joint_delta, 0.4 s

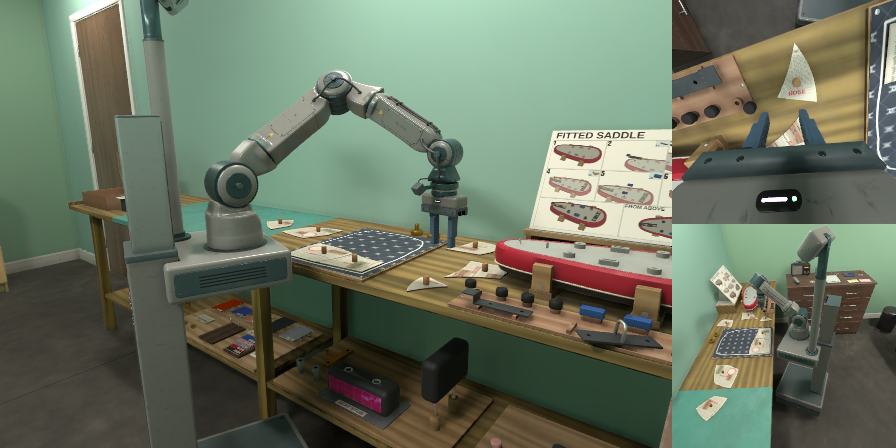R joints -5 50 -53 96 46 58 105, 530 -269 123, 0 0 -100, -19 98 0, 42. Torso joints 554. Base. Camera -198 -1147 421, 42 88 -22, 90 -44 -3

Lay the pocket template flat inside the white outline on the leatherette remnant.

R500499500502500499499500 B537503608
